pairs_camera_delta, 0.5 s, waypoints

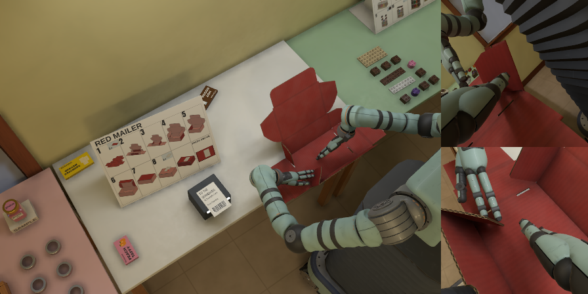R 447 57 1757, 29 92 28, -72 2 70, 24, tips 46 88 62, 22 120 82, 4 128 87. L 282 151 1780, 26 47 84, -87 48 0, 26, tips 46 -87 62, 22 -121 81, 2 -129 85. Base. Camera 2404, -1 -49 -87

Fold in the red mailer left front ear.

R: position x=+2 y=+4 z=+7 rotation rx=-2.2 ry=+2.4 rz=-1.7 grip=-2 thumb thumb_x=-1 thumb_y=+0 thumb_z=+0 index index_x=+0 index_y=+0 index_z=+0 middle middle_x=-8 middle_y=-4 middle_z=+3 | L: position x=+21 y=-4 z=+8 rotation rx=-4.7 ry=+3.1 rz=+2.6 grip=-1 thumb thumb_x=+1 thumb_y=+0 thumb_z=-1 index index_x=+1 index_y=+0 index_z=+0 middle middle_x=+1 middle_y=-1 middle_z=-2 | base forward=+0 left=+0 turn_left=+0.0
